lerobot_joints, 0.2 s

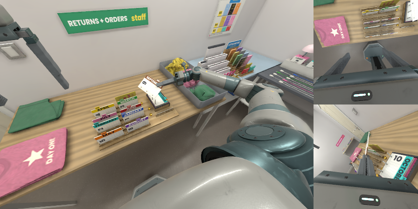R joints 40 68 -48 95 -34 49 -23, 618 -308 1023, 33 90 -27, 40 -40 -83, 2. L joints 122 37 -85 112 -56 102 -100, 462 154 1279, 0 0 -100, 0 -100 0, 128. Torso joints 741. Base. Camera 125 -38 1464, 59 -31 -75, -46 -89 0
{"right_j1.pos": 39.9, "right_j2.pos": 68.3, "right_j3.pos": -48.0, "right_j4.pos": 94.8, "right_j5.pos": -34.2, "right_j6.pos": 49.4, "right_j7.pos": -22.9, "right_grip.pos": 2, "left_j1.pos": 122.2, "left_j2.pos": 36.9, "left_j3.pos": -84.6, "left_j4.pos": 112.2, "left_j5.pos": -56.2, "left_j6.pos": 102.0, "left_j7.pos": -99.8, "left_grip.pos": 100, "t1.pos": 741.0, "forward.pos": 0.0, "left.pos": 0.0, "turn_left.pos": 0.0}

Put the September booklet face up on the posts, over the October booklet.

{"right_j1.pos": 32.5, "right_j2.pos": 69.7, "right_j3.pos": -45.8, "right_j4.pos": 95.6, "right_j5.pos": -26.0, "right_j6.pos": 43.0, "right_j7.pos": -22.7, "right_grip.pos": 0, "left_j1.pos": 122.2, "left_j2.pos": 36.9, "left_j3.pos": -84.6, "left_j4.pos": 112.2, "left_j5.pos": -56.2, "left_j6.pos": 102.1, "left_j7.pos": -99.8, "left_grip.pos": 100, "t1.pos": 741.0, "forward.pos": 0.0, "left.pos": -0.1, "turn_left.pos": 0.0}
